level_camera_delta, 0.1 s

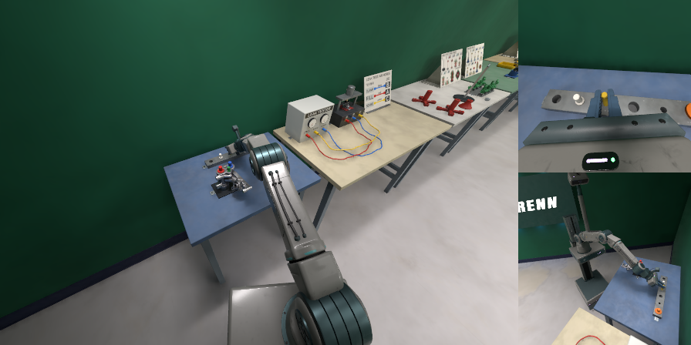R -165 657 859, -53 60 60, 75 0 66, 11. Camera 1527, 0 70 71, 100 0 0

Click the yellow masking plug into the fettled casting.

R500470496500500500490
